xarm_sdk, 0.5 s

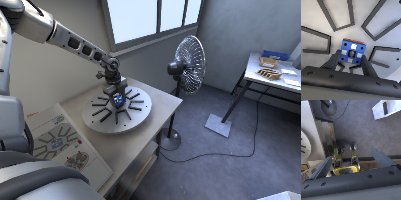R 375 -149 1286, 0 0 -100, 0 -100 0, 110. L 430 397 961, 0 0 -100, 99 -16 0, 57. Base. Head 28 41. Camera 115 40 1351, 67 36 -65, 47 -88 0
right.set_servo_cartesian([375.4, -149.0, 1285.6, -180.0, 0.0, 0.0])
right.set_gripper_position(850)
left.set_servo_cartesian([429.7, 396.6, 960.9, 179.8, 0.1, 80.8])
left.set_gripper_position(440)
base.move(0.0, 0.0, 0.0)
head.move(28.1, 40.6)

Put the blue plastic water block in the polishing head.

right.set_servo_cartesian([375.3, -149.0, 1285.7, -180.0, 0.0, 0.0])
left.set_servo_cartesian([429.5, 396.6, 950.5, 179.7, 0.1, 80.8])
left.set_gripper_position(364)
base.move(-0.1, 0.0, 0.0)
head.move(28.0, 40.5)
